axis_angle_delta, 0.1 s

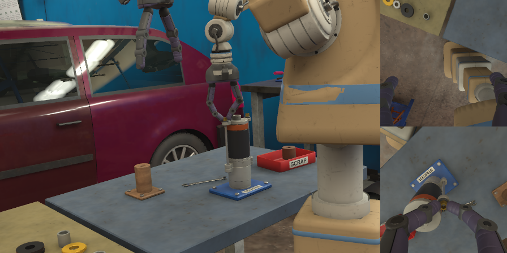R 340 -168 235, 0 0 -100, 90 44 0, 6, tips 0 -12 146, 0 11 147. L 301 240 426, 0 0 -100, 0 -100 0, 126, tips 0 75 146, 0 -74 147. Base. Camera -159 1047 470, 44 -88 -19, -90 -43 -7

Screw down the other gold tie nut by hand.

right position: 0.0 0.0 0.1; rotation: 0.13 -0.14 0.98 0.1; gripper: 0.9; thumb: 0.0 -0.2 0.0; index: 0.0 0.2 0.0
left position: 0.0 0.0 0.0
base: 0.0 0.0 0.0
